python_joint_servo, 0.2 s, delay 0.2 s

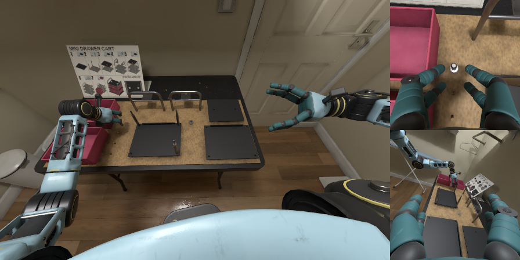R joints 42 115 -66 114 10 68 133, 365 -315 307, 33 93 -16, 90 -25 36, 112, tips 19 -66 131, 19 66 131, -19 66 131, -19 -66 131. L joints 30 26 -11 84 30 -78 90, 628 309 88, 52 -7 -85, -14 -99 0, 34, tips 18 25 131, 19 -25 131, -19 -25 131, -19 25 131. Torso joints 651. Base. Camera 124 -15 601, 57 -11 -82, -19 -98 0
right.servo_j([0.727, 2.012, -1.157, 1.991, 0.176, 1.184, 2.323])
right.gripper.move(0.112)
right.move_thumb(0.019, -0.066, 0.131)
right.move_index(0.019, 0.066, 0.131)
right.move_middle(-0.019, 0.066, 0.131)
right.move_ring(-0.019, -0.066, 0.131)
left.servo_j([0.518, 0.446, -0.183, 1.472, 0.515, -1.358, 1.564])
left.gripper.move(0.034)
left.move_thumb(0.018, 0.025, 0.131)
left.move_index(0.019, -0.025, 0.131)
left.move_middle(-0.019, -0.025, 0.131)
left.move_ring(-0.019, 0.025, 0.131)
torso.move(0.651)
base.move(0.000, 0.000, 0.000)

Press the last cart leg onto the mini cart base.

left.servo_j([0.506, 0.438, -0.187, 1.452, 0.507, -1.327, 1.558])
left.move_index(0.019, -0.025, 0.130)
